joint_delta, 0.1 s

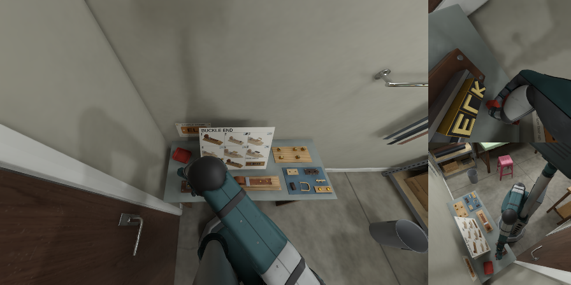R joints -96 65 104 -33 -39, 8 561 28, 35 26 -90, -59 80 0, 5, tips 15 31 124, 16 59 125, 6 44 71. Torso joints 749. Base. Head 55 60. Camera -22 228 904, 29 41 -87, 82 -57 0

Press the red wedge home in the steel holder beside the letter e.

R499503497506522497t500502500i500498500m501500500 E499500
